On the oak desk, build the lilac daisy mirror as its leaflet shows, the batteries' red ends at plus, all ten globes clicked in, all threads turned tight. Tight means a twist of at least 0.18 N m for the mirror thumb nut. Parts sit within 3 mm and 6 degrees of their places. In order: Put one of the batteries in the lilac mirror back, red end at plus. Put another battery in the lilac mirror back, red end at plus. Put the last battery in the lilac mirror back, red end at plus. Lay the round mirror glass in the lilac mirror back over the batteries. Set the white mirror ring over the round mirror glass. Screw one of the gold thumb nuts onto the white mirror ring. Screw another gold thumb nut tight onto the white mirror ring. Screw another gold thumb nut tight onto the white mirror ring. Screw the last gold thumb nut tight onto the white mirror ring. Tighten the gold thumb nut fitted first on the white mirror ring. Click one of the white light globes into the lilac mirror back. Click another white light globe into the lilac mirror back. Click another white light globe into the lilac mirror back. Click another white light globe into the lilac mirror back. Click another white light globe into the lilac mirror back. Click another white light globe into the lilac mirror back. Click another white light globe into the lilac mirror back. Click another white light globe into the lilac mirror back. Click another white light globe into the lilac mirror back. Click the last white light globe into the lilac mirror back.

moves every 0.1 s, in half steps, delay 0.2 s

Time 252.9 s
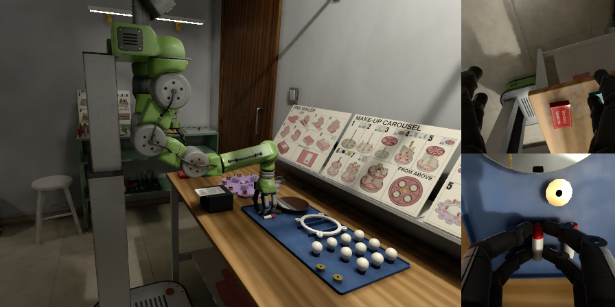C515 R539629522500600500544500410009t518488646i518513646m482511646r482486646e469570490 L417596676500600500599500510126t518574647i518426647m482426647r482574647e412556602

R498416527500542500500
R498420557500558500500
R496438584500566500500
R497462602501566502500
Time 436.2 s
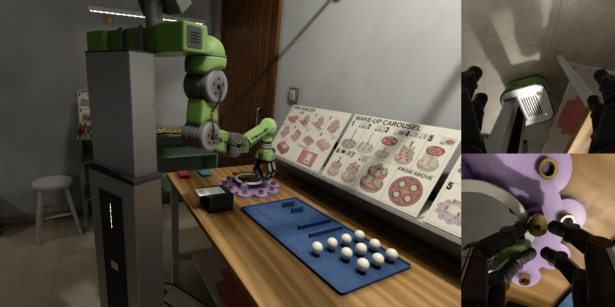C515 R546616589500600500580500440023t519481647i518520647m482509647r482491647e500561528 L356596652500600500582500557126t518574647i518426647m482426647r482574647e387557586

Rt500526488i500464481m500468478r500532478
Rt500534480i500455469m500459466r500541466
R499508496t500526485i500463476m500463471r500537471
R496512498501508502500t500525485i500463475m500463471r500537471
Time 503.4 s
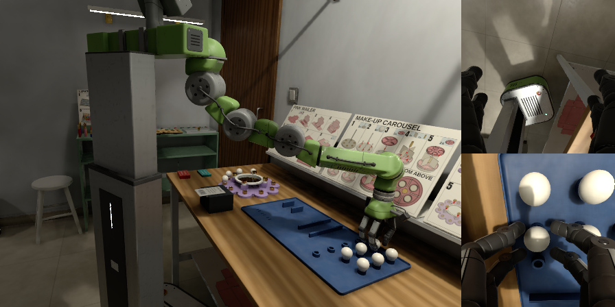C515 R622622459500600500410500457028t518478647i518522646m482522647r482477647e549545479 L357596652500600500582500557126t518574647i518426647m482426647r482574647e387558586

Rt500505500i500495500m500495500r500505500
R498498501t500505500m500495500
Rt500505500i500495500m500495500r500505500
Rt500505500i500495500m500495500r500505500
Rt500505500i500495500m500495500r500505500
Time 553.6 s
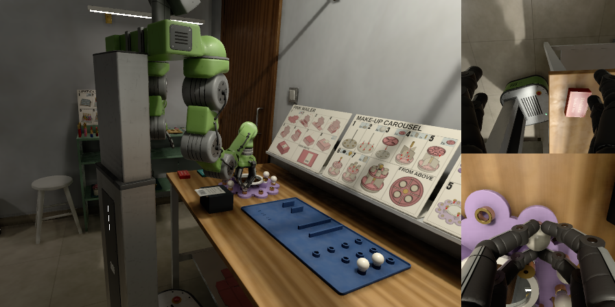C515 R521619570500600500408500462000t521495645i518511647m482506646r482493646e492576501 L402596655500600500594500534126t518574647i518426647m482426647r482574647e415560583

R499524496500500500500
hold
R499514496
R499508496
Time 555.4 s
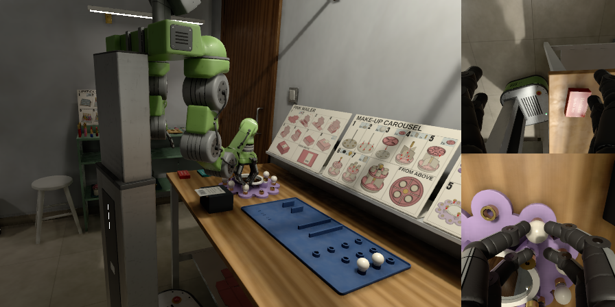C515 R523613568501600500408501462020t519481646i518518646m482517646r482482646e492574501 L402596655500600500594500533126t518574647i518426647m482426647r482574647e415560583

R572494413t500501500
R573496415
R572498413499498498500
R571500411
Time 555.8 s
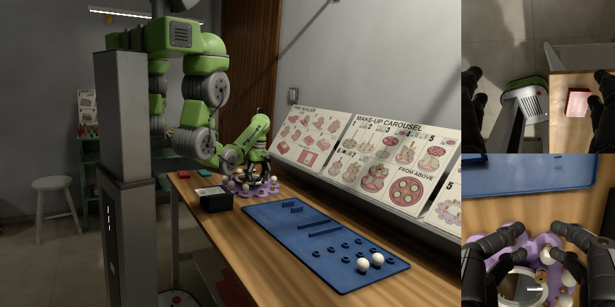C515 R535608554500600500408500461029t518477647i518522647m482522647r482478647e494569493 L402596655500600500594500533126t518574647i518426647m482426647r482574647e415560583

R571500411
R571500411
R571500411499498498500
R568500408
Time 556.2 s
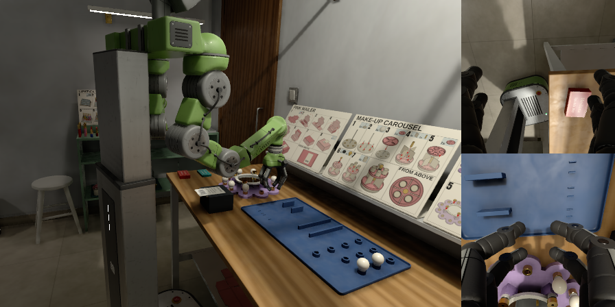C515 R550608536500600501408500460029t518478647i518523647m482522647r482478646e495568487 L402596655500600500594500533126t518574647i518426647m482426647r482574647e415560583

R568500408
R567500409
R566498408499498498500
R564500406
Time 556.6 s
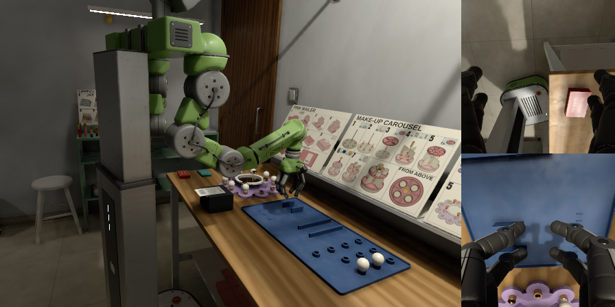C515 R564608518500600501409500459029t518478647i518523647m482522647r482478646e499566484 L402596655500600500594500533126t518574647i518426647m482426647r482574647e415560583

R564498406
R563500407
R562498406
R559500405499498498500
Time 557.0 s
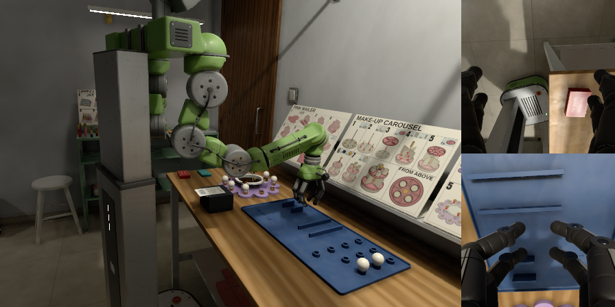C515 R578608500500600501409500459029t518478647i518523647m482522647r482478646e506565481 L402596655500600500594500533126t518574647i518426647m482426647r482574647e415560583

R558498404
R558500404
R556498402
R556498402499498498500
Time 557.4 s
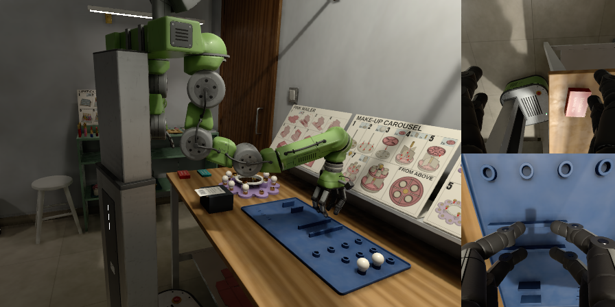C515 R591608480500600501409500458029t518478647i518523647m482522647r482478646e516562477 L402596655500600500594500533126t518574647i518426647m482426647r482574647e415560583

R555500403
R555502403
R555508403
R553518407
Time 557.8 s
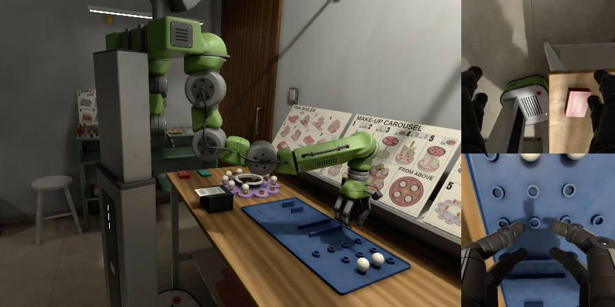C515 R602608461499600501410500457029t518478647i518523647m482522647r482478646e527558469 L402596654500600500594500533126t518574647i518426647m482426647r482574647e415560583

R542540426499498498500
R529556448
R514556475
R504544492
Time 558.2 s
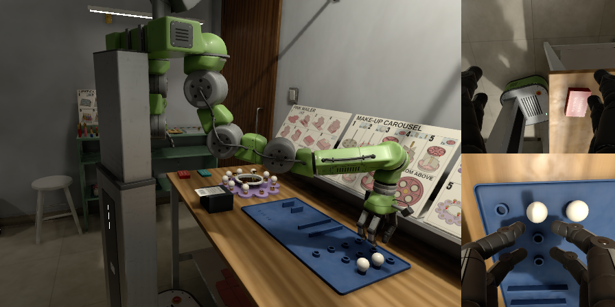C515 R613612442499600501410499456029t518478647i518523647m482522647r482478646e539553460 L402596654500600500594500533126t518574647i518426647m482426647r482574647e415560583

R498526501
R498512501
hold
hold
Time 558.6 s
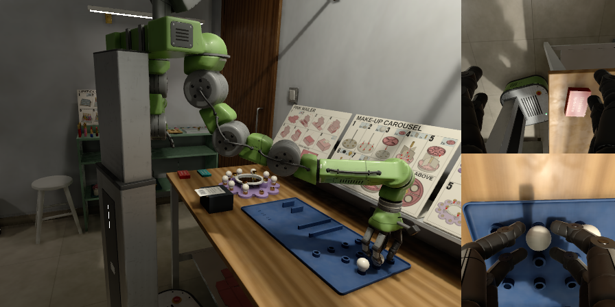C515 R615622439499600500410499456029t518478647i518523647m482522647r482478646e541554459 L402596654500600500594500533126t518574647i518426647m482426647r482574647e415560583

hold
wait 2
R497498502
R497496502
hold
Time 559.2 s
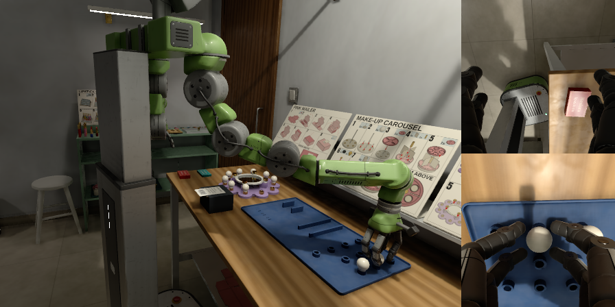C515 R615622439500600500410500456029t518478647i518523647m482522647r482478646e541555459 L402596654500600500594500533126t518574647i518426647m482426647r482574647e415560583

hold
hold
R496500498
R493498498t500503500i500496500m500497500r500502500
Rt500505500i500494500m500495500r500505500
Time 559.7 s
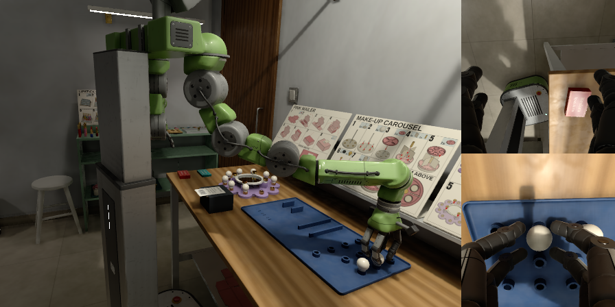C515 R615622439500600500410500456029t518478647i518523647m482522647r482478646e541555459 L402596654500600500594500533126t518574647i518426647m482426647r482574647e415560583

Rt500505500m500495500
Rt500505500i500494500m500495500r500505500
R499500498t500505500i500494500m500495500r500505500
Rt500505500i500494500m500495500r500505500
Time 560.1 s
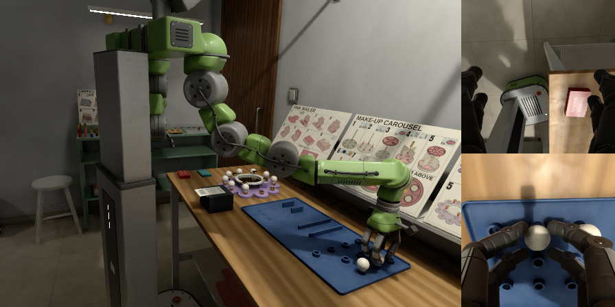C515 R614622439500600500410500456019t518482647i518518647m482518647r482481646e540555459 L402596654500600500594500533126t518574647i518426647m482426647r482574647e415560583

Rt500505500i500494500m500495500r500505500
Rt500505500i500494500m500494500r500505500
Rt500506500i500494500m500499500r500505500
Rt500506500i500493499r500506500
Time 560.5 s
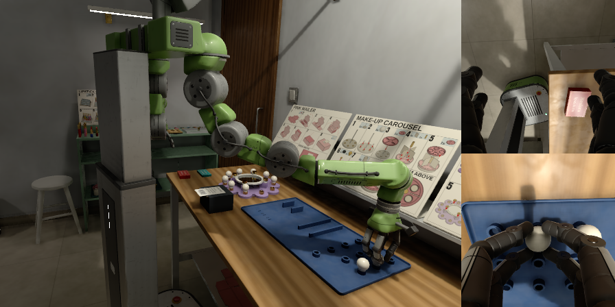C515 R614622439500600500410500456008t518488647i518512647m482513647r482487647e540555459 L402596654500600500594500533126t518574647i518426647m482426647r482574647e415560583

Rt500506499r500506499
Rr500507499
Rt500506497i500491496m500492497r500507497
Rt500510495i500483492m500485494r500515493
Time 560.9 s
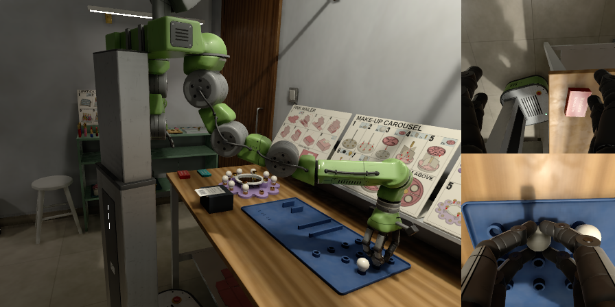C515 R614622439500600500410500456001t518492648i518509648m482513648r482489648e540555459 L402596654500600500594500533126t518574647i518426647m482426647r482574647e415560583

Rt500515493i500476488m500478490r500521489
Rt500514492i500476487m500478489r500523488
R497496500t499513493
R497480500t499511494i500479489m500481491r500521489
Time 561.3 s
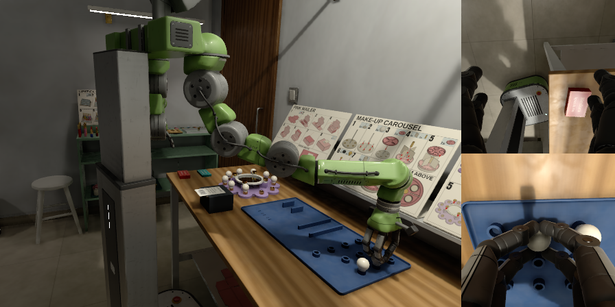C515 R614622439500600500410500456000t519495646i518508648m482511647r482489648e540555459 L402596654500600500594500533126t518574647i518426647m482426647r482574647e415560583

R498458501t498509495i500481490m500483492r500519490
R494428512t498507497i500483492m500485494r500517492
R488410527t498508496i500482491m500484493r500518491
R477416555500502500500t498510495i500480490m500483491r500520490
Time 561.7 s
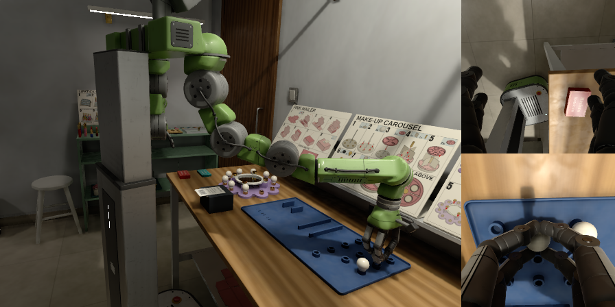C515 R614618439500600500410500456000t520497645i518508648m482510647r482489648e540554459 L402596654500600500594500533126t518574647i518426647m482426647r482574647e415560583

R467436580t498511494i500478489m500481490r500522489
R461460597t498512494i500477488m500480490r500523488
R457478605
R456492608501502502500
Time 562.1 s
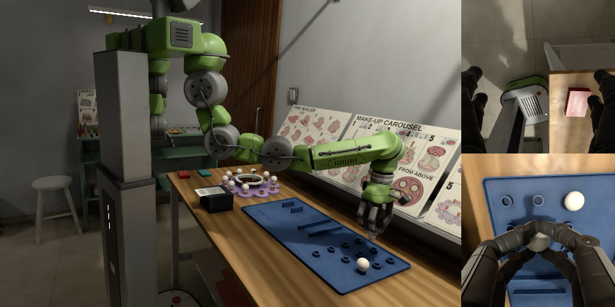C515 R610603449501600500410501457000t520496646i518508647m482510647r482488648e535552464 L402596654500600500594500534126t518574647i518426647m482426647r482574647e415560583

R456498608
R456500608
R455500609
R455498609501502502500
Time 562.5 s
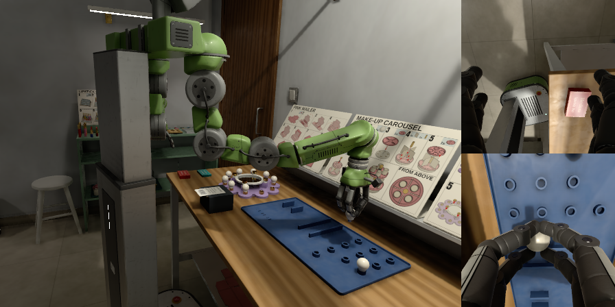C515 R602600471501600500409501458000t520496646i518508647m482510647r482488648e526556473 L402596655500600500594500533126t518574647i518426647m482426647r482574647e415560583

R456498608
R456500608
R455500607
R455500607501502502500
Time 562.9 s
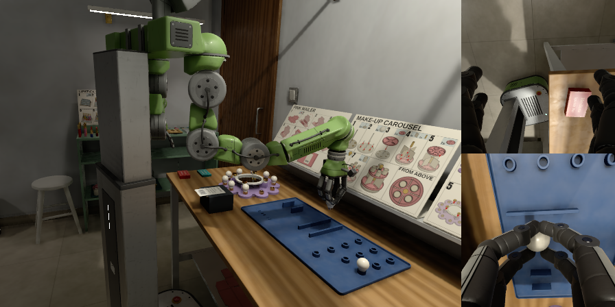C515 R593600493501600499409501459000t520496646i518508647m482510647r482488648e519558481 L402596655500600500594500533126t518574647i518426647m482426647r482574647e415560583

R455500607
R457500605
R457500605t498508496i500483492m500486493r500518492
R457498605t498509496i500481491m500484492r500520491
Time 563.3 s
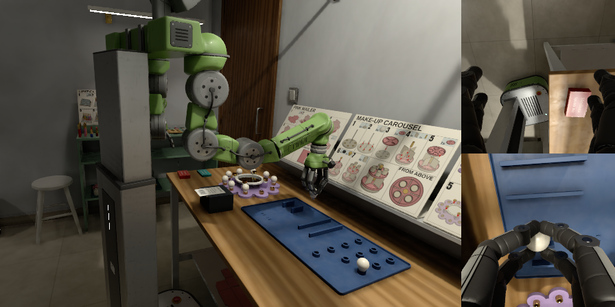C515 R584600515501600499408500460000t520496646i518508647m482510647r482488648e515560488 L402596655500600500594500533126t518574647i518426647m482426647r482574647e415560583

R457498605t498510495i500479490m500482491r500521490
R458498604503502500500t498512494i500477488m500480490r500523488
R456500604
R456498604
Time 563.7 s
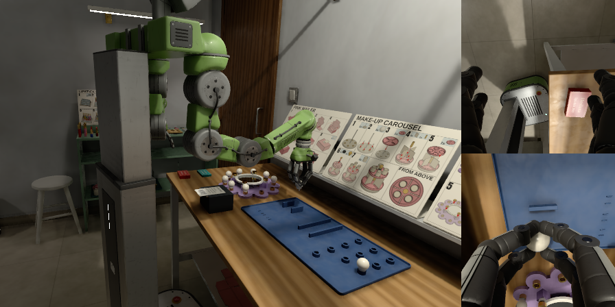C515 R575600537500600499408500460000t520496646i518508648m482510647r482488648e514560497 L402596655500600500594500533126t518574647i518426647m482426647r482574647e415560583

R457498603
R459500601502502499500
R459504599
R461510595e501490557
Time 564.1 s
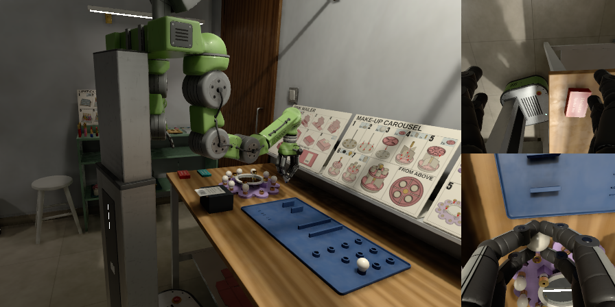C515 R566600559500600499408500461000t520496646i518508648m482510647r482488648e514560508 L402596655500600500594500533126t518574647i518426647m482426647r482574647e415560583

R466518584e500490550
R476526558
R487528532503500500500
R494520512
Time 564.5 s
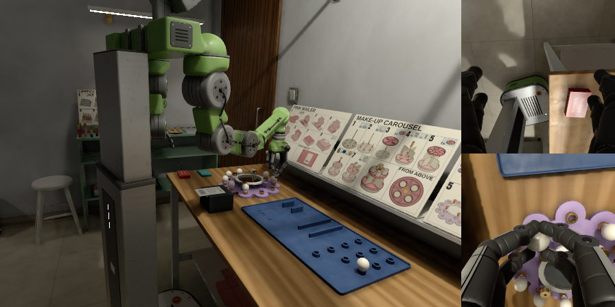C515 R558603579500600499408500461000t520496646i518508648m482510647r482488648e513558519 L402596655500600500594500533126t518574647i518426647m482426647r482574647e415560583

R500508503
R500502497t498510495i500480490m500483492r500520490
R500500497t498508496i500483492m500486493r500518492
hold
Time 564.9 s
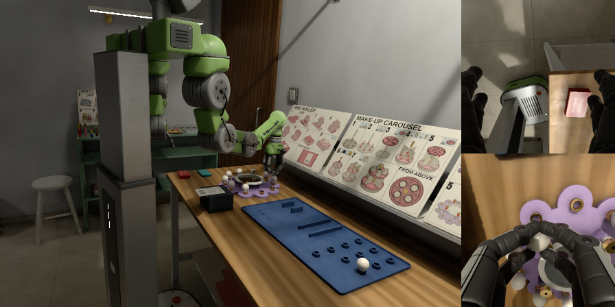C515 R556607584500600499408500461000t520496646i518508648m482510647r482488648e513559522 L402596655500600500594500533126t518574647i518426647m482426647r482574647e415560583

hold
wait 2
R501498494
hold
R501498494
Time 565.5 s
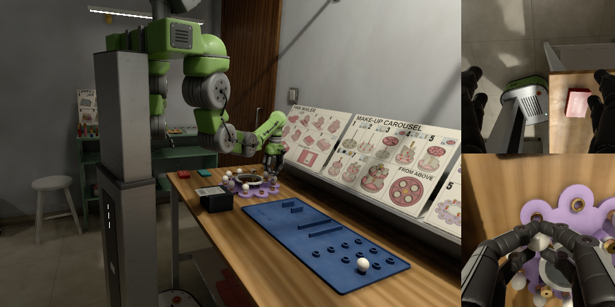C515 R556607585500600500408500461000t520496646i518508648m482510647r482488648e513559522 L402596655500600500594500533126t518574647i518426647m482426647r482574647e415560583

hold
hold
hold
R500516497
R500532497
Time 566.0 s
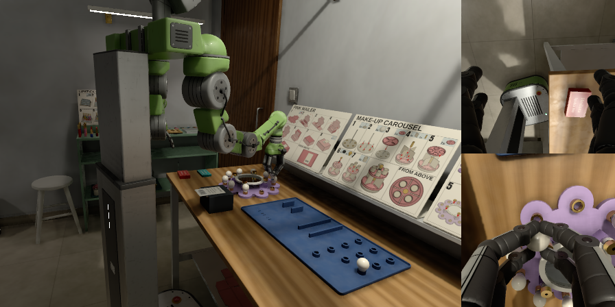C515 R556607584500600500408500461000t520496646i518508648m482510647r482488648e513559522 L402596655500600500594500533126t518574647i518426647m482426647r482574647e415560583

R500544497
R502542496
R500534497i500482491m500485493
R500522497i500483492m500486493
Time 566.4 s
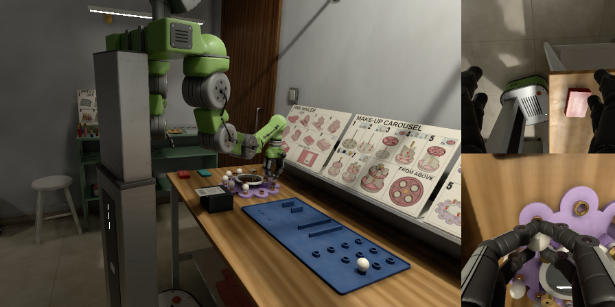C515 R556613584500600500408500461000t520496646i518508648m482510647r482488648e513561521 L402596655500600500594500533126t518574647i518426647m482426647r482574647e415560583

hold
hold
hold
R499508498
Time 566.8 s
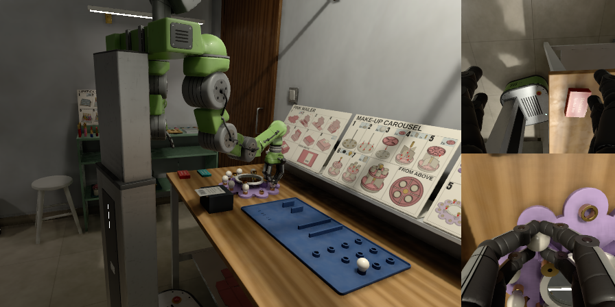C515 R557618584500600500408500461000t520496646i518508648m482510647r482488648e513563521 L402596655500600500594500533126t518574647i518426647m482426647r482574647e415560583

R499518498
R500522497
R499524496i500482491m500485493
R499526496t498510495i500480490m500483492r500520490
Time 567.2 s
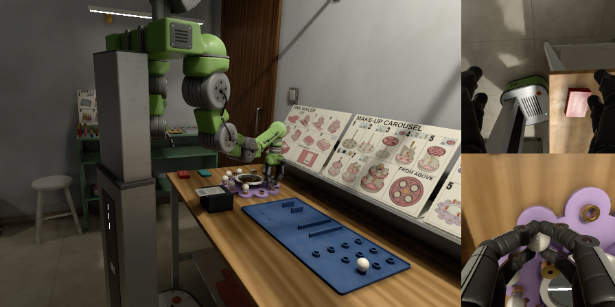C515 R557619584500600500408500461000t520496646i518508648m482510647r482489648e513564521 L402596655500600500594500533126t518574647i518426647m482426647r482574647e415560583

Rt498511495i500478489m500481491r500522490
R498516497t498511494i500477488m500480490r500522489
R498508497
R498502497
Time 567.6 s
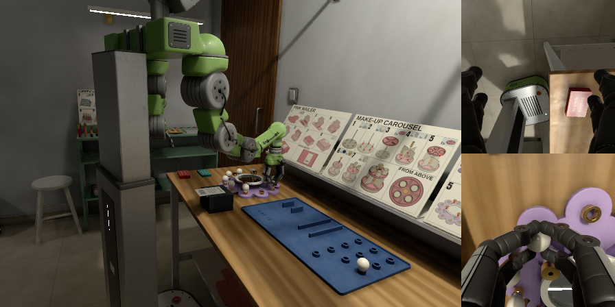C515 R557620584501600501408501462000t520497645i518508647m482510646r482489647e513564521 L402596654500600500594500533126t518574647i518426647m482426647r482574647e415560583

R498496497
R498494497
hold
hold
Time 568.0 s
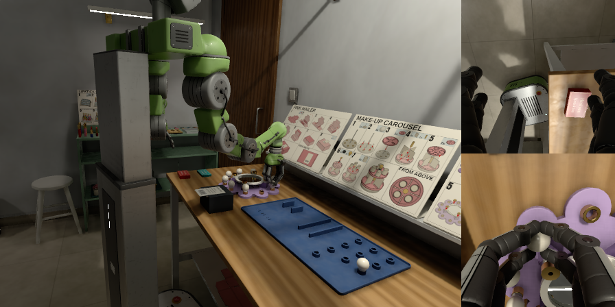C515 R557620584500600500408500462000t520497645i518508647m482510646r482489647e513564521 L402596655500600500594500533126t518574647i518426647m482426647r482574647e415560583

R498496497t499509495i500480489m500483491r500520490
Rt499498498i500493495m500494496r500508495
R499478498t499486501i500508499m500507500r500494499
R500458493t499482502i500514500m500512501r500489500
R509440468t499482502i500516500m500514501r500489500
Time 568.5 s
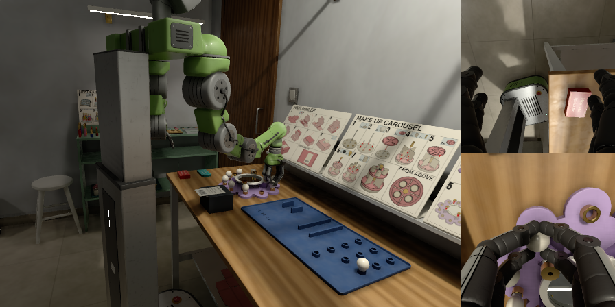C515 R556620584500600500408500462000t520495645i518508647m482510646r482488647e512564520 L402596655500600500594500534126t518574647i518426647m482426647r482574647e415560583

R516448435t499492500i500510500m500508500r500493500
R526464408t499498500i500503500m500503500
R531482391
R532496383498498501500t500501500
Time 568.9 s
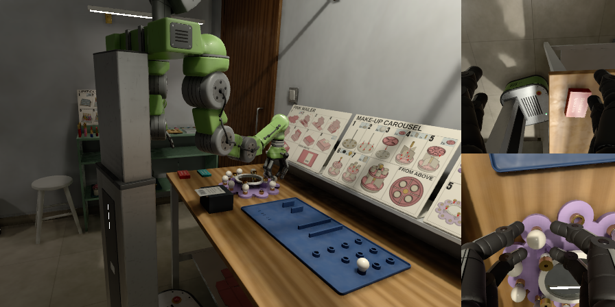C515 R559609576501600501408501461030t519477646i518523646m482522646r482478646e512563517 L402596655500600500594500533126t518574647i518426647m482426647r482574647e415560583

R532500383
R530502384
R532500383
R532500383
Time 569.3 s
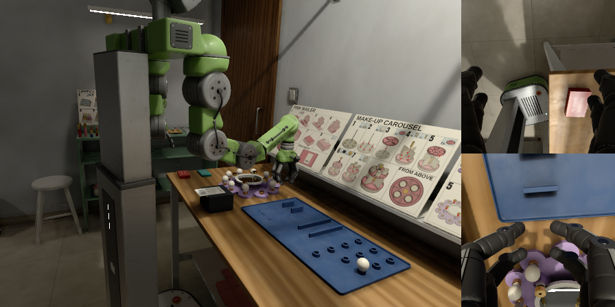C515 R565607553500600501408501461028t518478647i518522647m482522647r482478646e511565504 L402596655500600500594500533126t518574647i518426647m482426647r482574647e415560583

R532502383498498501500
R532504383
R532502383497498500500
R532500383497498500500
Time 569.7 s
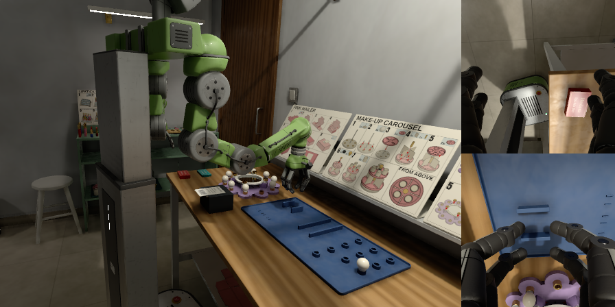C515 R572607530500600501408501460028t518478646i518522647m482522647r482478646e508566493 L402596655500600500594500533126t518574647i518426647m482426647r482574647e415560583

R532500386
R532500386
R530502384
R530500384497498500500
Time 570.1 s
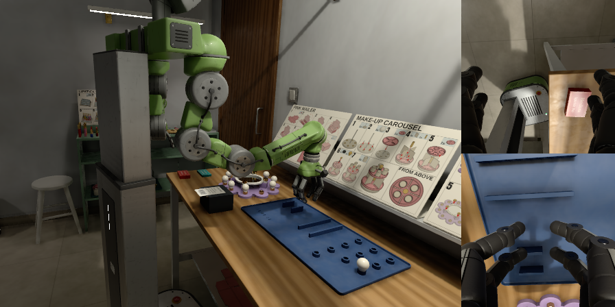C515 R579607507500600501409500459028t518478646i518522647m482522647r482478646e508566484 L402596655500600500594500533126t518574647i518426647m482426647r482574647e415560583

R532500386
R532500386
R532500386
R532500386500498500500
